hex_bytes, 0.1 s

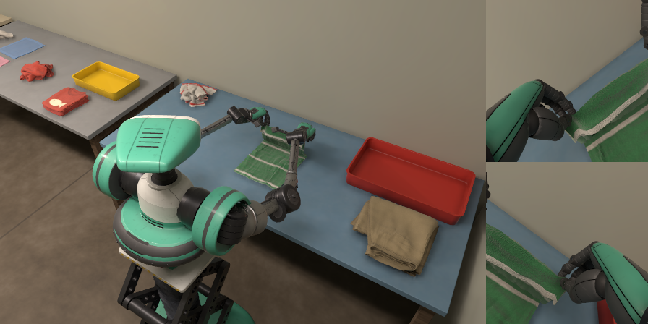R 237 1137 1359, 11 93 36, 43 -37 83, 0, tips 15 46 122, 23 57 126, 1 51 125, -12 47 122, -27 49 109. L 72 1137 1466, 29 93 24, -62 37 -69, 0, tips 14 -50 120, 24 -57 126, 4 -60 127, -13 -50 122, -27 -52 109. Base. Camera 1296, -2 68 73, 100 3 0

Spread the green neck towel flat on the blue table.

80F7787F486E8047F4FFF8008008008008008008008008008008008008008008008178847FD78C7F67F3FFF800800800800800800800800800800800800800800800800800800
